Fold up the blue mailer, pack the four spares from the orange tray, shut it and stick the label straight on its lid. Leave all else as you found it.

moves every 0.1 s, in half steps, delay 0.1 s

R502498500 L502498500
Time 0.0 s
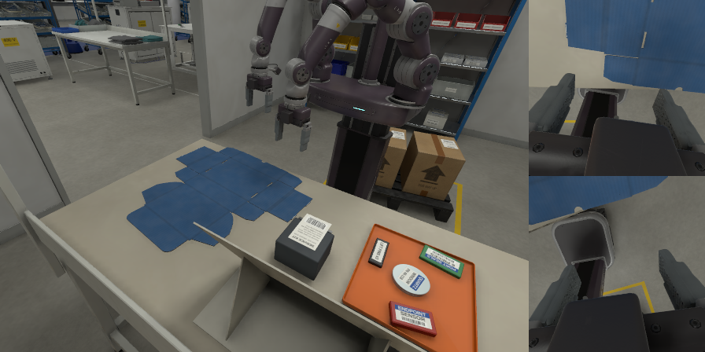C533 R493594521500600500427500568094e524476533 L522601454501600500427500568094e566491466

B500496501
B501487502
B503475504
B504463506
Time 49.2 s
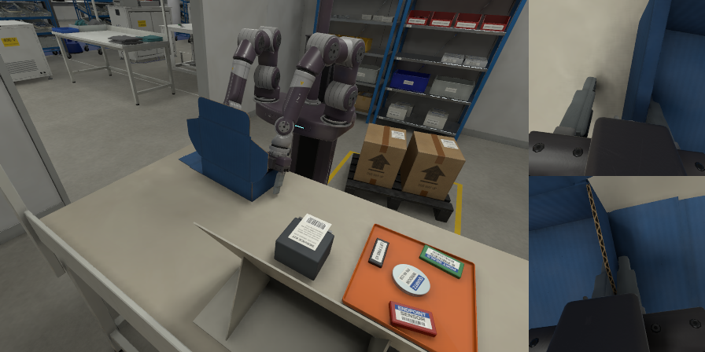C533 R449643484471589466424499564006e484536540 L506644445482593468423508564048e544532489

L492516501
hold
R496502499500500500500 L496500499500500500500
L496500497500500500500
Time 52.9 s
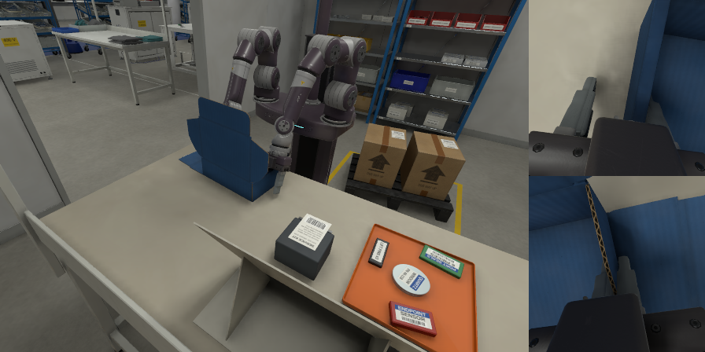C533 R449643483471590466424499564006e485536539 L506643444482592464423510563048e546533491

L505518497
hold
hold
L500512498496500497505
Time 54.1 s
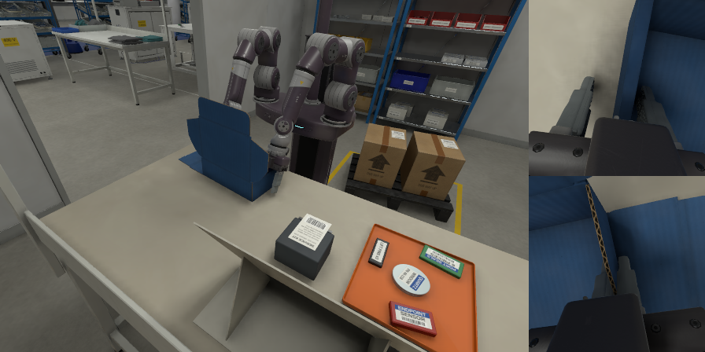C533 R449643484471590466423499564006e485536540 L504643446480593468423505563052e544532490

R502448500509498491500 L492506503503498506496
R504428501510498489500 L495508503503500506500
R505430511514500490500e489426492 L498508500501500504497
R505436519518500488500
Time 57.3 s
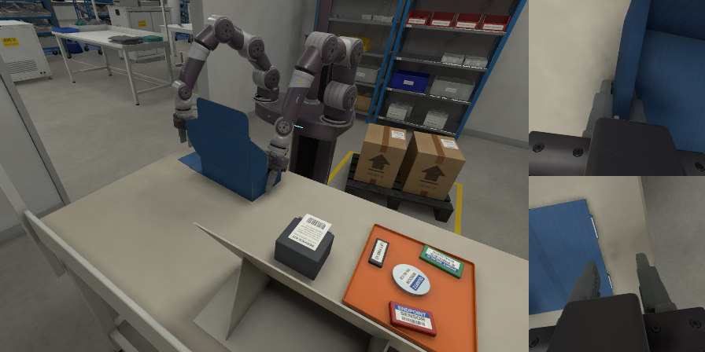C533 R417635515498600501423497563044e455526541 L503644447477593471422500563014e543531488

hold
hold
R486526512
R475552523
R481550520
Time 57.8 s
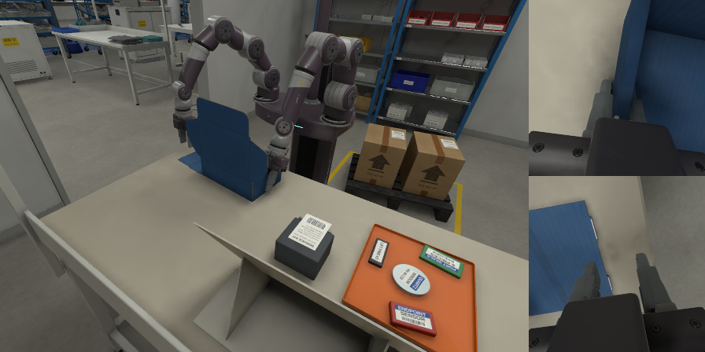C533 R416637516498600501423497563044e454528541 L503644447477593471422500563014e543531488

R495534509500498500500
R500516502
hold
hold
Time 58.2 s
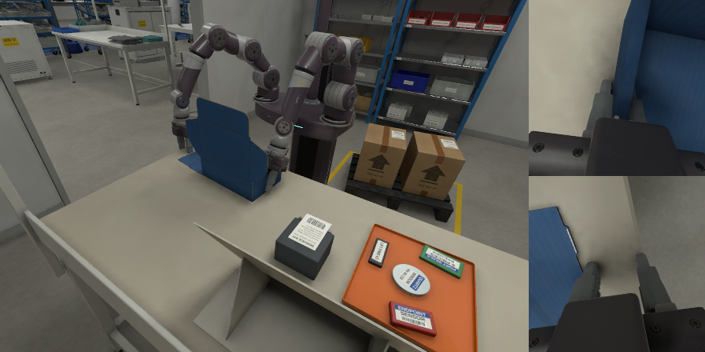C533 R413645519499600501422498563044e450533541 L503644447477593471422500563014e543531488

R507504495 L501504496498500502493
R511504491 L501504496498500502493
R513504492 L500504498498500502493
R513502492500502500500
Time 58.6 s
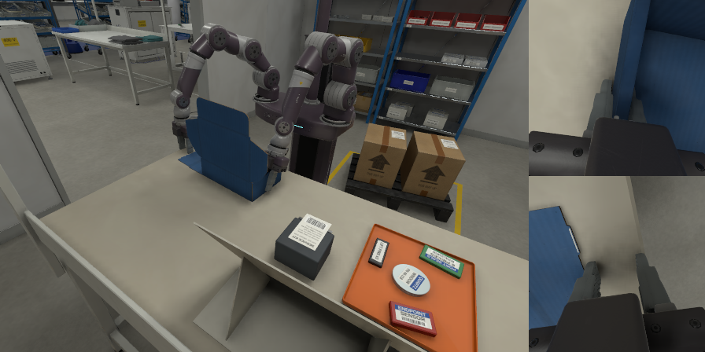C533 R414645518498600501422498562044e450533540 L503644447477593471422501563013e543531488

R511496493498502498500
R509490495497500495500
R508484497489500494500
R508482497483502492500
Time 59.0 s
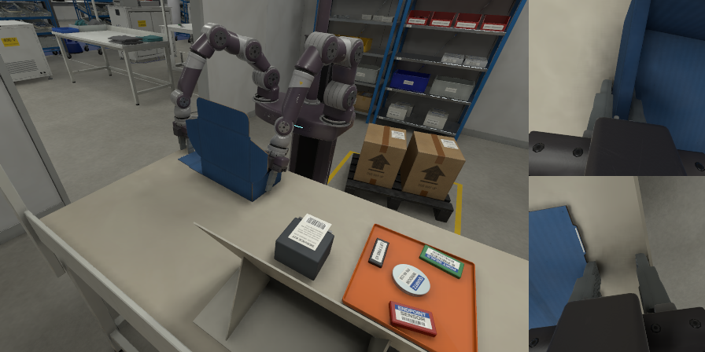C533 R415644517500600499422500563043e451531541 L503644447477593470422501562013e544531489

R511482495478502485500
R513482496474502482500
R515480494470504480500
R517480490470504480500
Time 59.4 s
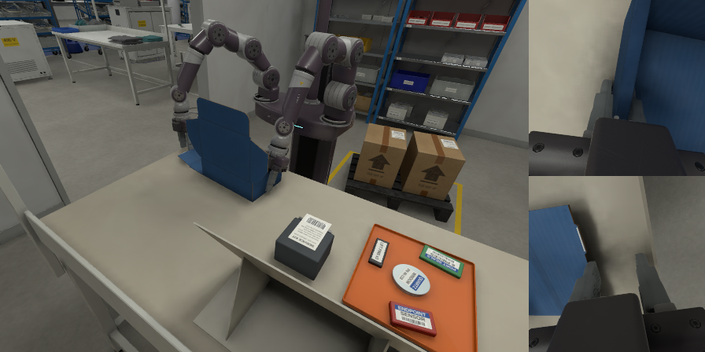C533 R416640516508599485423516562043e449530546 L503644447477593471422501563013e544531488

R520480487470504484500
R522480485472504486500
R524482485480504487500
R526486483487502490500
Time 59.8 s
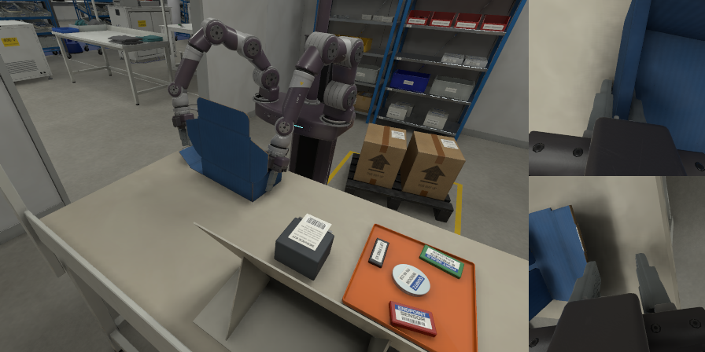C533 R419636514518591463428537558044e447529552 L503644447477593470422501563013e544531488

R527488479
R527490479
R529494480
R531496478500500498500
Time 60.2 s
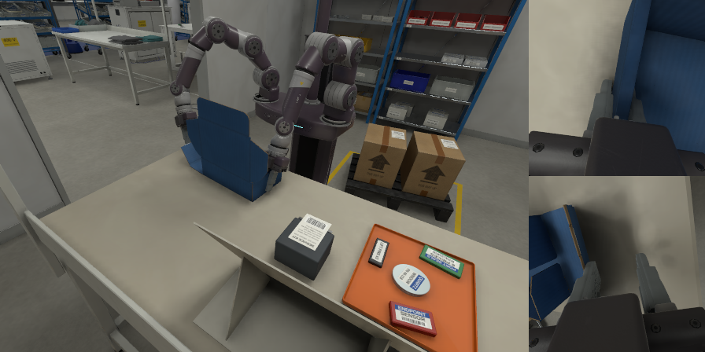C533 R423633510521588458430543556044e449528552 L503644447477593470422501563013e544531489

R532502476503498496500
R529508478506498497500
R523522483510496501500
R513532492515496506500
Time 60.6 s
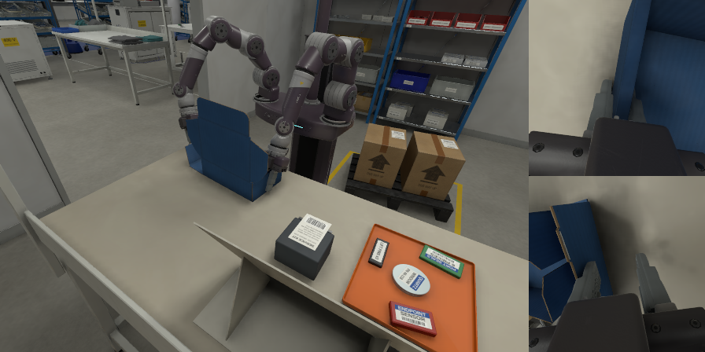C533 R430634505523589461430543557044e452528547 L503644447477593470422501562013e544531489

R506538497518496513500
R504534499518498517500
R509510495
R514482490
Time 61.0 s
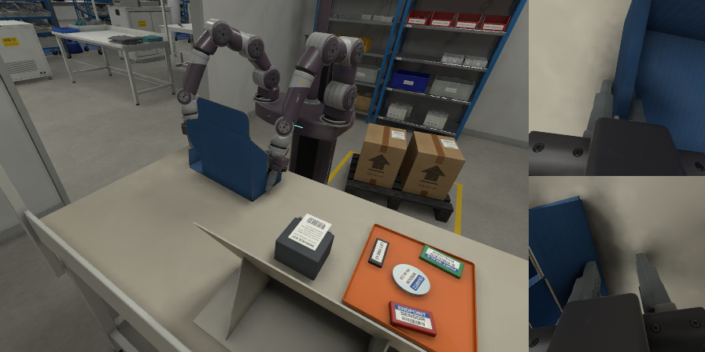C533 R430640505517595472426531560044e453529542 L503644447477593470422501562013e544531489

R518466486
R520460485504500503500
R523458483507500509500
R525458479508500513500
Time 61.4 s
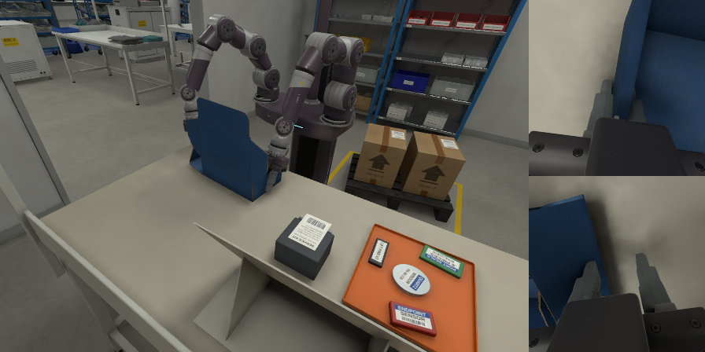C533 R434634502514596476425527561044e460523542 L503644447477593470422501562013e544531489

R530460476510500516500
R532462474512500516500
R532468472512500516500
R534478470512500516500
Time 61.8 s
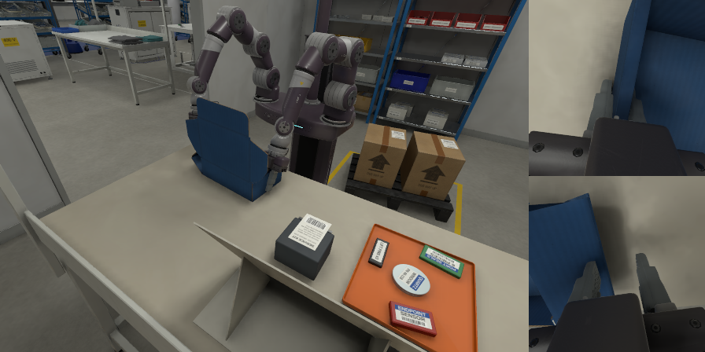C533 R440625497503599484423512562044e470517539 L503644447477593470422501562013e544532489

R534486470510500514500
R534492470507500511500
R534498472503500506500
R532504474
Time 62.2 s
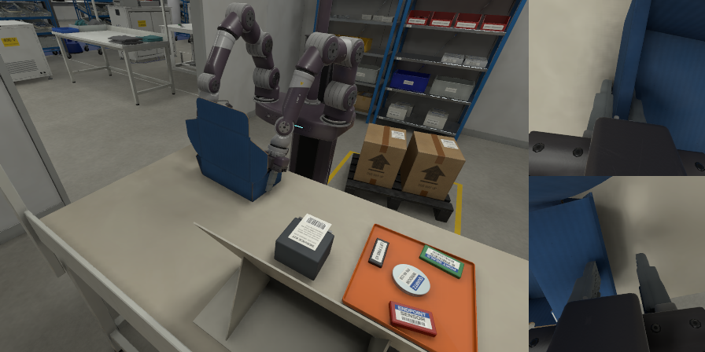C533 R447622491494599491422501563044e477516536 L503644447477593470422501562013e544531489

R529508478
R525510479
R520512485498500502500
R518518486493500505500
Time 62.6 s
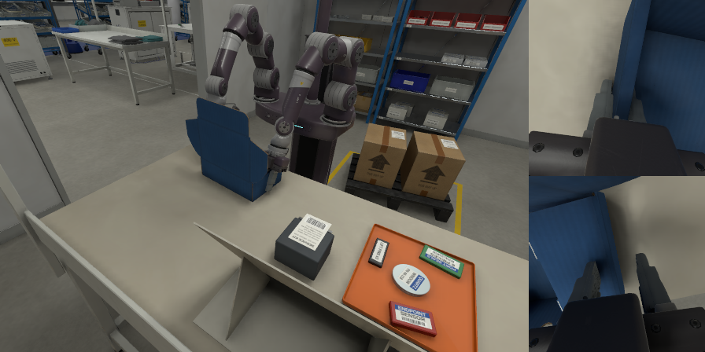C533 R452623487494599492422500563044e479516533 L503644447477593470422501562013e544531489

R513530492488500511500
R506540497484500512500
R502546500482500514500
R502548500482500514500
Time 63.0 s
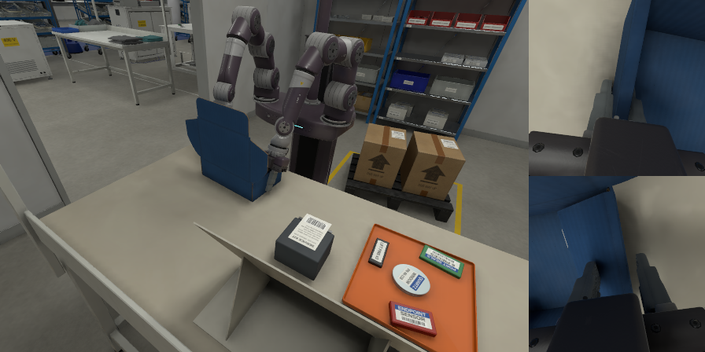C533 R454629485487598484423500563044e481518531 L503644447477593471422500562013e543531489

R506550501483498510500
R505548505485498508500
R494530513494500511500e516542530
R481508520504500513500e507518519
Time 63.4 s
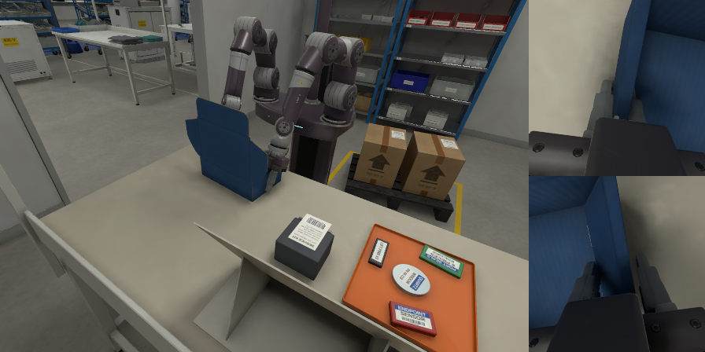C533 R454641485477593472422500563045e484529535 L503644447477593471422500562013e543531489

R475498519509500511500
R477496517509500511500
R479498519507500509500
R482498516
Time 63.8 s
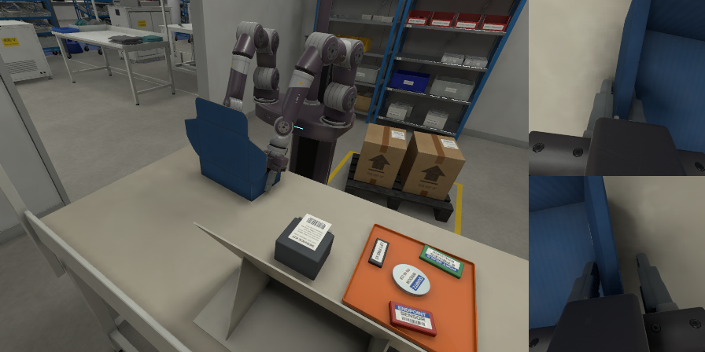C533 R451640488471592475422493563046e484530537 L502644447477593471422500562013e543531489

R484500514
R484500512
R488500511
hold
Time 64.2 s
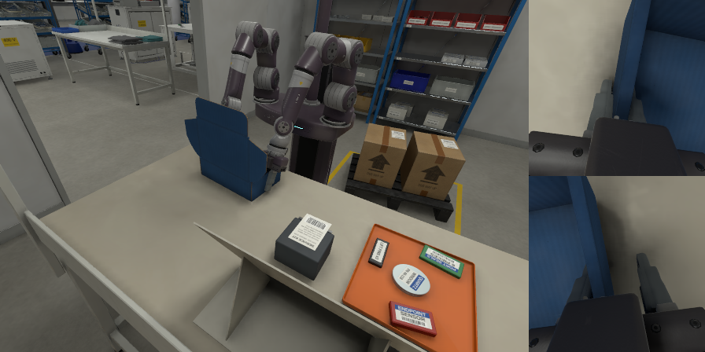C533 R449640490470592475422492563046e483530538 L502644447477593471422500562013e543531489

hold
R495506505
R495512505
R495516505
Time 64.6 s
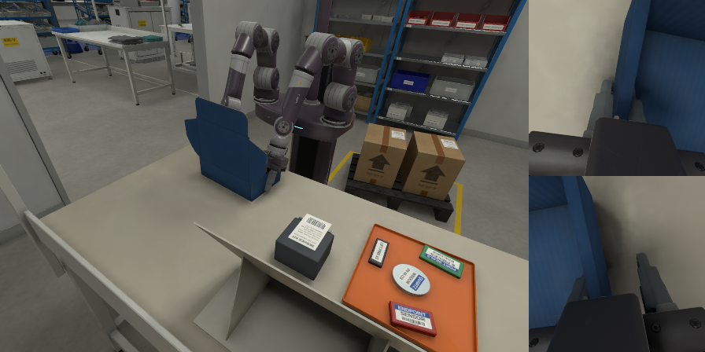C533 R448640490470592476423491563046e483530538 L502644447477593471422500562013e543532489

R495518505
R495516505
R495514505
R495514505
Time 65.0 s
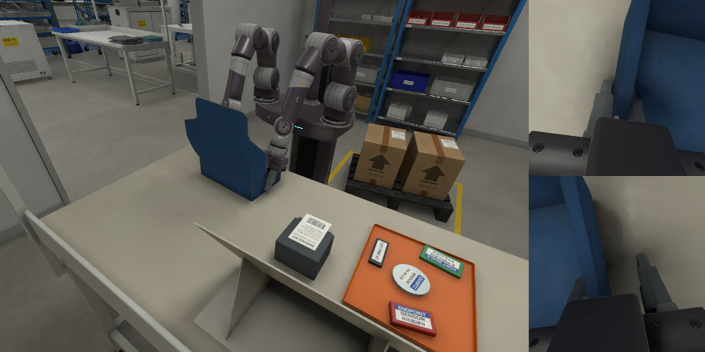C533 R448642490470592476423491563045e483531538 L502644448477593471422500562013e543531489

hold
hold
R497514504
hold
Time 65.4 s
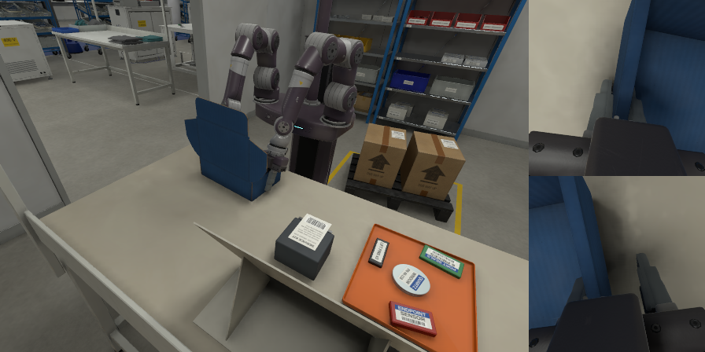C533 R448642490470592476423491563045e483531537 L502644448477593471422500562013e543531489

R500514502
hold
R500514500
hold
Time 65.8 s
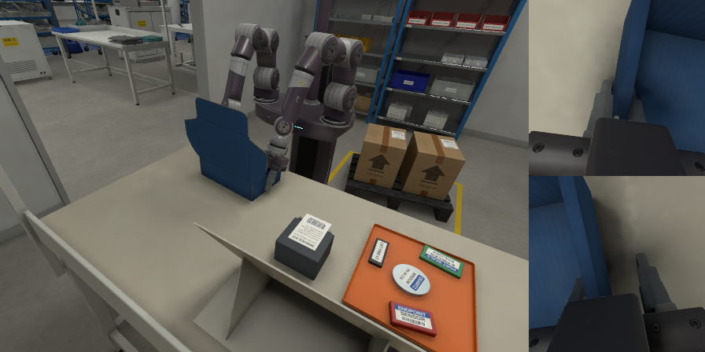C533 R449642490470593476423491563045e483531537 L502644448477593471422500562013e543531489

hold
R500508500501500504504
R502504498500500502500
R509498491496500497500
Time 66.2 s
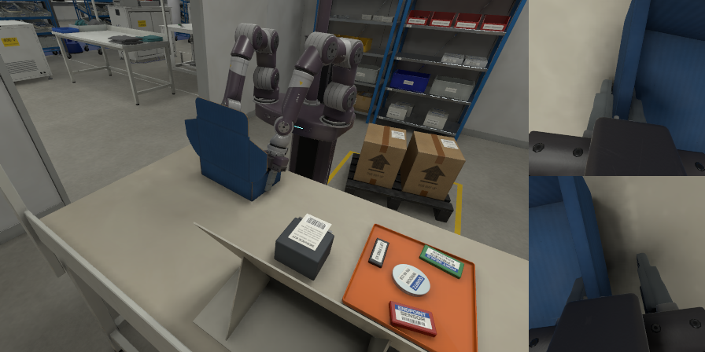C533 R449642490471593477423491563048e483531537 L503644447477593471422500562013e543531489

R516492486491500493500
R510492487
R503494492
hold
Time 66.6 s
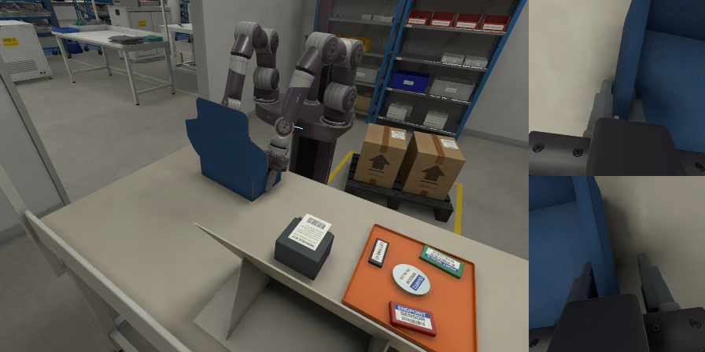C533 R451642488474593473422497563048e483530537 L503644447477593471422500562013e543531489

hold
L501504496498500502519
hold
hold
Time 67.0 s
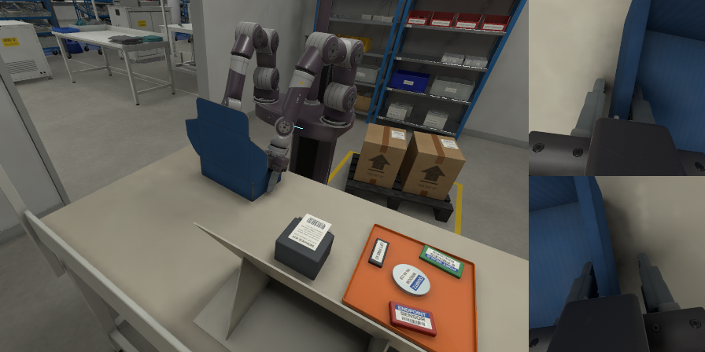C533 R451641488474593473422496563048e483530537 L503644447477593471422500562032e544531489

hold
R500498500
R503488496503500494500 L498492498503502496500
R505480495507500491500 L496478497509502493500
R505478495510500489500 L496468497511500493500
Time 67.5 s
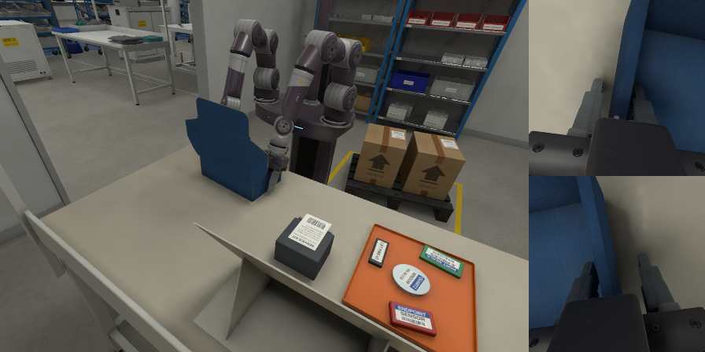C533 R452639487477594475422498563048e481526533 L503642447479594474422501563032e540527485

R505478495507500491500 L498466500511500491500
R502476498509500491500 L502464500512500489500
R500458502518502486500 L504452503518500484500
R501440504525502481500 L505434507525500481500
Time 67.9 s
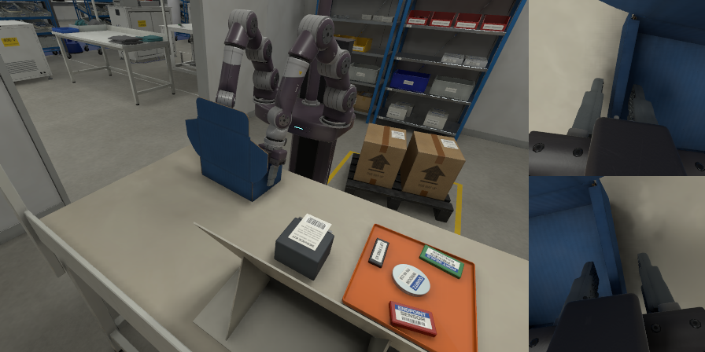C533 R452633486486598484423499563048e478519529 L503633446488598483422501563032e537518481

R496430512525502477500 L519422509526498483500
R486432528523506479500 L539420507520494487500
R470454554516512488500 L566434507509490495500
R457478579507518495500 L590452506500486502500
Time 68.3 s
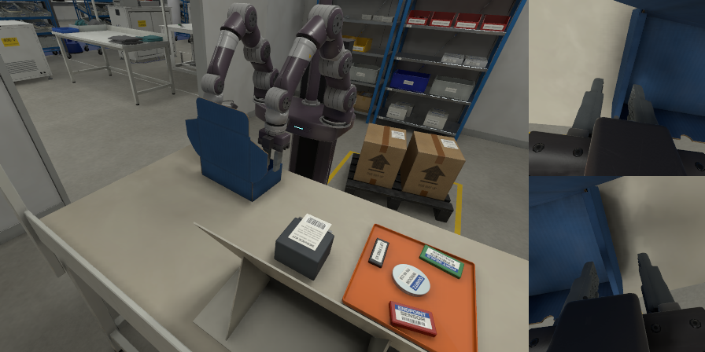C533 R449620492499600499426500567048e477514535 L511618448497600496420500559032e546510486

R451488592502522498500 L604466508493480505500
R449490594502524500500 L606476508491478505500
R447492592502524500500 L608482507492476503500
R447492590502524500500 L608484507492472503500
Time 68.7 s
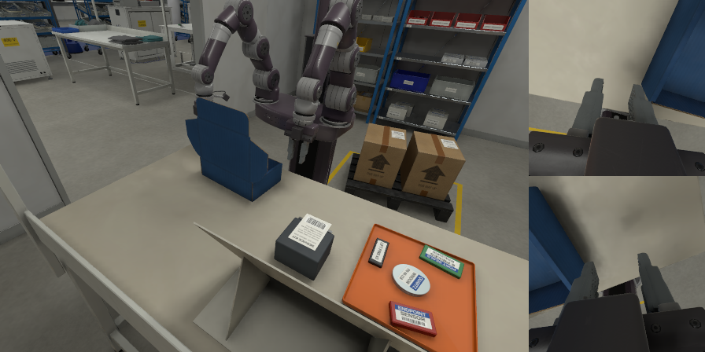C533 R439618512501600499438501579048e472510546 L533612449493599490411498546032e561503493

R449492592502526500500 L610484507492470503500
R451492594502528500500 L610484507492468501500
R449492592502528502500 L608484507490466499500
R449492592502528502500 L608482505490464499500
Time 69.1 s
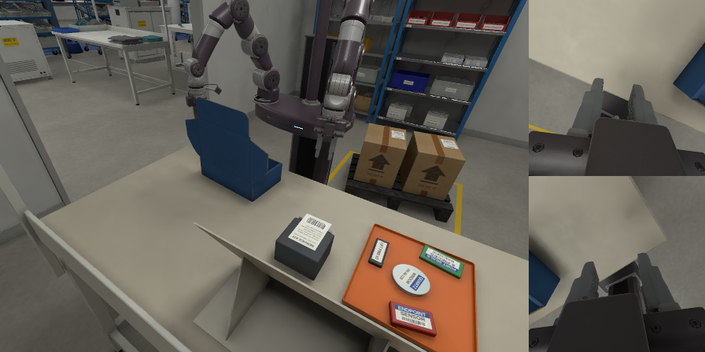C533 R428616531501600499455502589048e468508556 L556609449493598482403498525032e571499503

R447492592504528501500 L607482503490462499500
R449492592504528501500 L607482503490462497500
R449492592502528502500 L605482502490462497500
R447492592502528502500 L598482503490466497500
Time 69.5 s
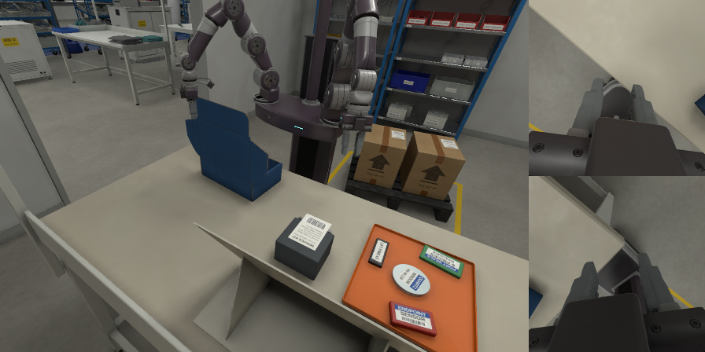C533 R417615551501600499474501597048e463509565 L578605449499597474400498497032e576498511

R447492592502526500500 L564488505495478495500
R447492592504526501500 L526496504
R447492592504524503500
R452492586502520502500
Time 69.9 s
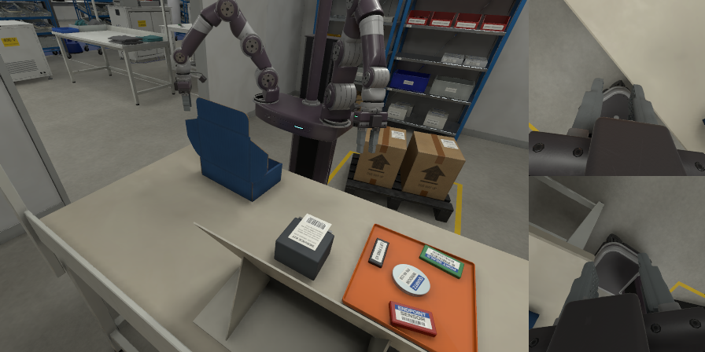C533 R407613568501600499491501600048e459510572 L585604450502596472401499488032e576498512

R470494556502512502500
hold
R499498504502502500500
R502498500
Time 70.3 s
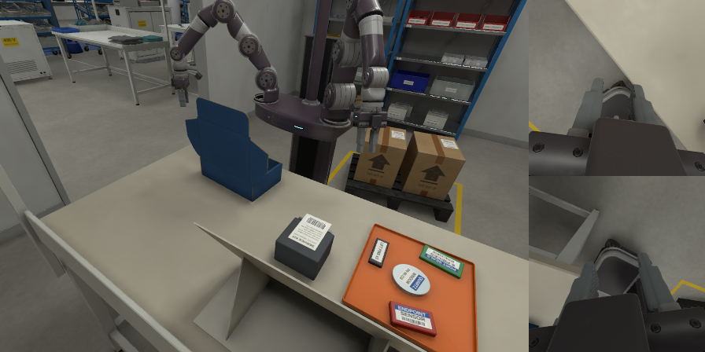C533 R402613577500600499498501600048e456512577 L585604450503596472401500488032e576498512

hold
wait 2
L502500498
hold
hold
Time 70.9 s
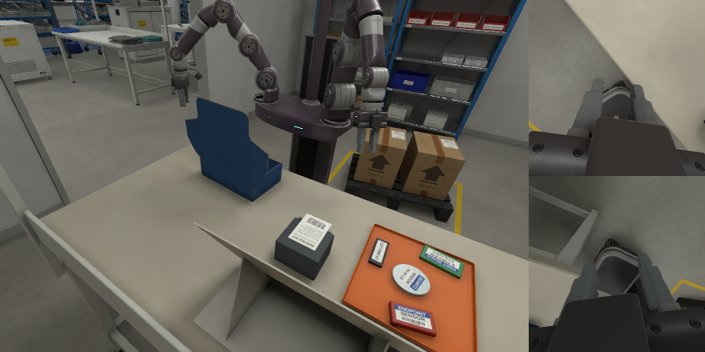C533 R402613577500600500499500600048e456512577 L585604450503596472401500488032e576498512

hold
R502494500 L502494500
R502482500e500482500 L502482500e500484500
R502464500e500464500 L502466500e500466498
R500452500e502456500 L502454500e500456502
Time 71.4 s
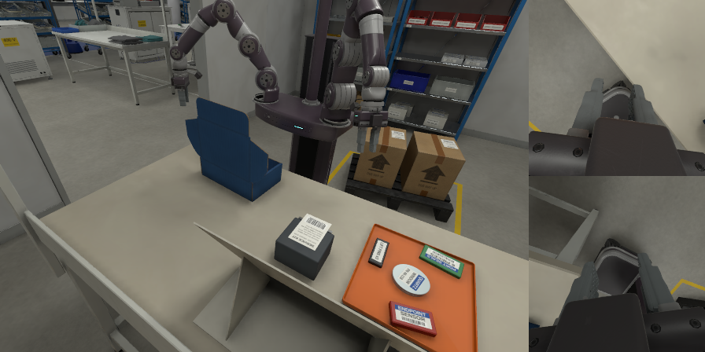C533 R402611577501600500499500600048e456511577 L586602450503596472401500488032e576497513

R502450500e504456499 L502450500e499458508
R502452500e504456499 L502452500e499460506
R502460500e500460500 L502462500e501460496
R500476500e494470499 L502478500e502466486
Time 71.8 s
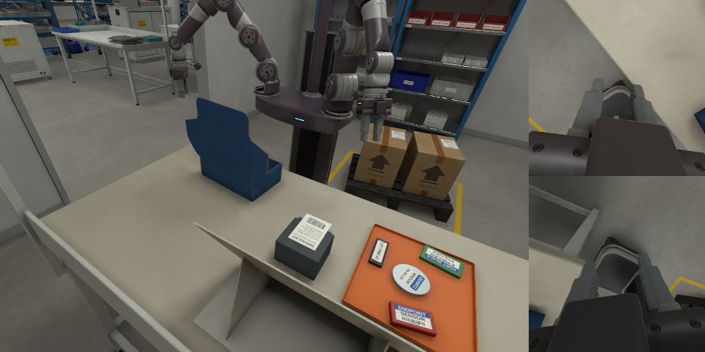C533 R402599577500600500499500600048e457499577 L586591450503596472401500488032e576485514

hold
hold
hold
hold
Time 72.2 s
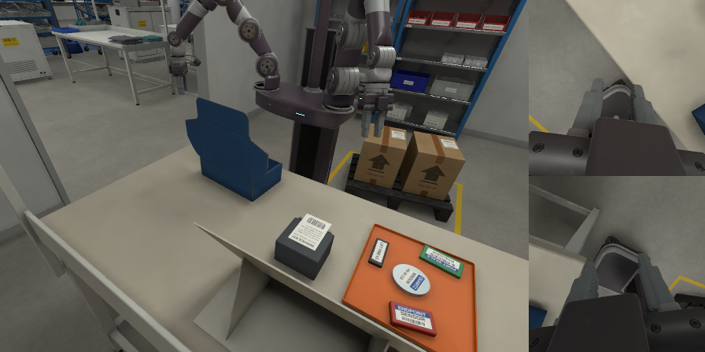C533 R402598577501600500499500600048e456497577 L586589450503596472401500488032e576483512

hold
B501503499
B505512496
B509525491
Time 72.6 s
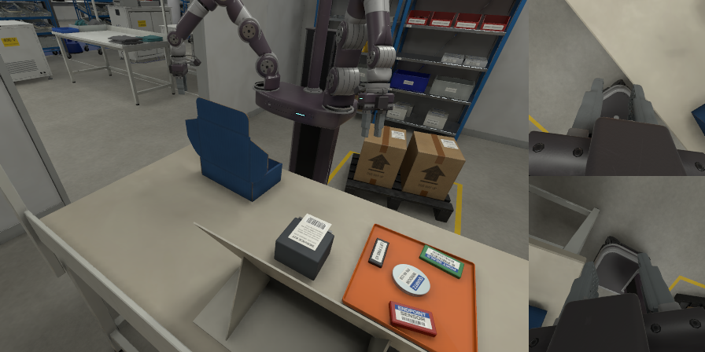C533 R403598577501600499499501600048e457497575 L586589449503596472401500488032e577483510

L505504493 B513537487
B517546484
B520553482
B522557481
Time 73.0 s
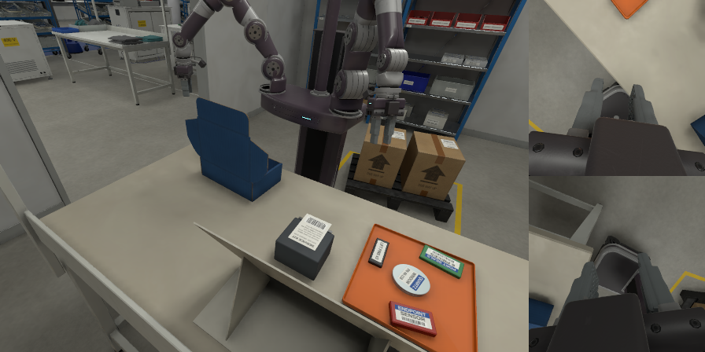C533 R411598569500600499502501600048e465497566 L590589435502596472400500492032e583483497

B522557480
B520554481
B518548483
B515539486
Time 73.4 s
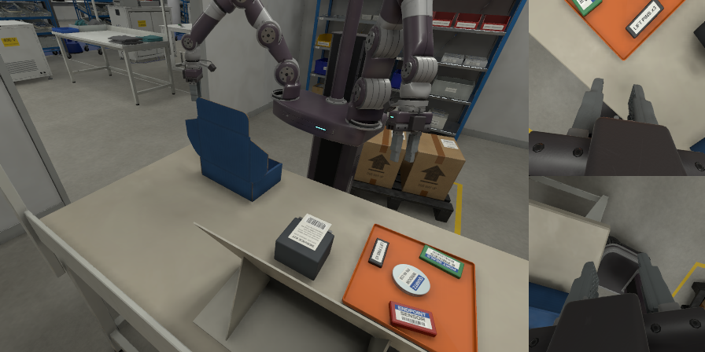C533 R426598552500600500509500600048e480497545 L596589406500596472400500498032e593483468

B510528490
R497502506500500500500 B505515495
hold
hold
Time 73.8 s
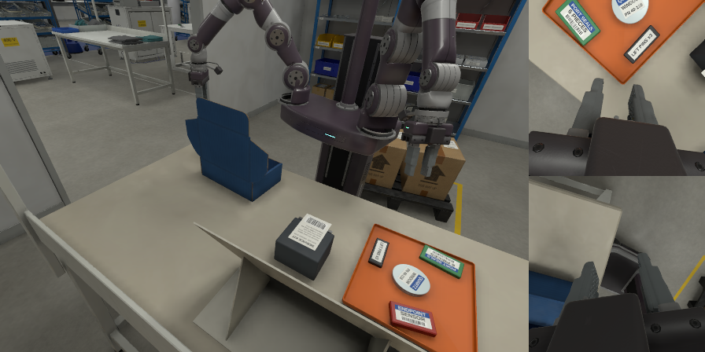C533 R432597545500600500511500599048e484497539 L598590395499596472400500500032e596483460

hold
hold
hold
hold
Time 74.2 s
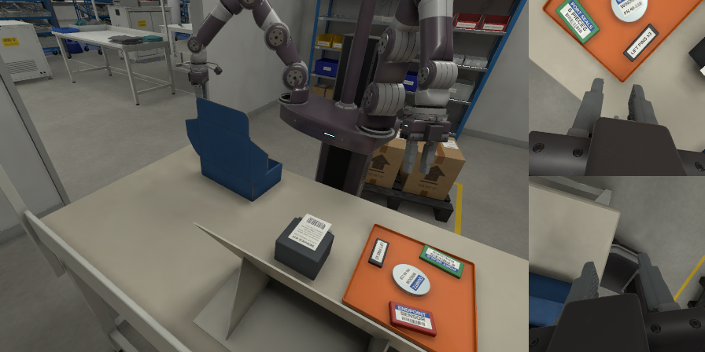C533 R431598547500600500511500599048e484497539 L597589397500596472400500500032e596483460

hold
R502498502
hold
R502498500
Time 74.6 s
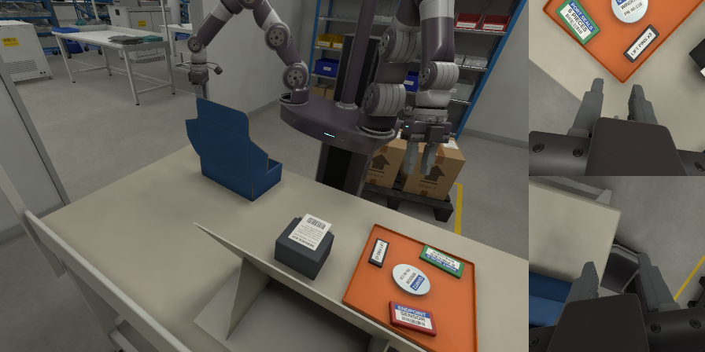C533 R431598546500600500511500599048e485497539 L597589397500596472400500500032e596483460

L500518484502500500540
L498548453504500501540
L497570433506498501540e502534381
Re504502499 L498578427506498501532e502546379
